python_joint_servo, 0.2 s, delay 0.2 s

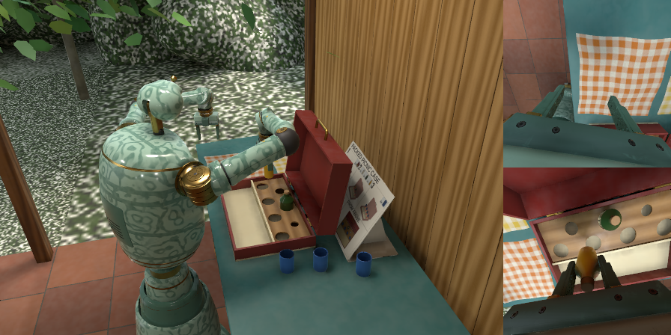R joints 114 21 -106 91 -104 95 -112, 505 -73 204, 0 0 -100, -49 -87 0, 39. L joints 96 60 -85 93 125 -113 116, 512 369 177, 0 1 -100, 72 -69 0, 79. Torso joints 304. Base. Camera -532 -1274 1155, 53 67 -52, 76 -65 -6
right.servo_j([1.997, 0.364, -1.855, 1.594, -1.816, 1.657, -1.957])
right.gripper.move(0.039)
left.servo_j([1.669, 1.052, -1.491, 1.629, 2.184, -1.966, 2.027])
left.gripper.move(0.079)
torso.move(0.304)
base.move(0.000, 0.000, 0.000)

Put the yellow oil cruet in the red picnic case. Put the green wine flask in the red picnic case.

right.servo_j([1.998, 0.363, -1.854, 1.595, -1.816, 1.657, -1.956])
right.gripper.move(0.029)
left.servo_j([1.668, 1.052, -1.492, 1.628, 2.183, -1.966, 2.026])
base.move(0.002, 0.006, 0.021)
